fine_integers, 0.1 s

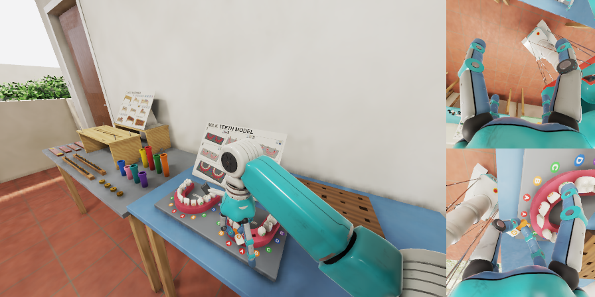R 379 -204 901, 0 1 -100, -14 -99 -1, 5, tips 0 -9 124, 79 0 120, 0 9 124, -79 0 121. L 392 90 1364, 0 0 -100, 0 -100 0, 126, tips 0 73 123, 73 0 123, 0 -73 123, -73 0 123. Base. Head -29 23. Camera 157 -44 1249, 81 -44 -39, -48 -88 0
37881,-20352,90139,-31215,2260,19,543,0,-947,12404,7903,0,12002,0,936,12391,-7907,0,12055,39160,9030,136368,-31405,11,14,12610,0,7273,12312,7278,0,12309,0,-7278,12309,-7280,0,12308,0,0,0,-4982,4013

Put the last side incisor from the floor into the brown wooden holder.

36978,-25407,90355,-31073,4101,52,0,0,-241,12061,7870,0,12019,0,-161,11790,-7968,0,11977,39153,9010,136375,-31402,10,10,12610,0,7273,12311,7278,0,12309,0,-7278,12309,-7280,0,12308,-12,0,0,-4980,4017
